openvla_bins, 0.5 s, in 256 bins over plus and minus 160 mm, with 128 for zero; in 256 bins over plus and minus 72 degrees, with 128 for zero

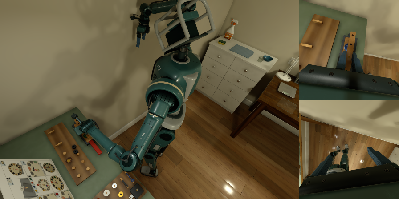R -62 -412 1104, -18 63 75, 29 -70 66, 110. L -429 177 990, -52 17 84, 71 -47 53, 17. Base. Camera 1810, 11 -67 -73

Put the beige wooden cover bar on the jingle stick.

128 128 128 128 128 128 255 127 131 130 128 128 128 21 128 128 128
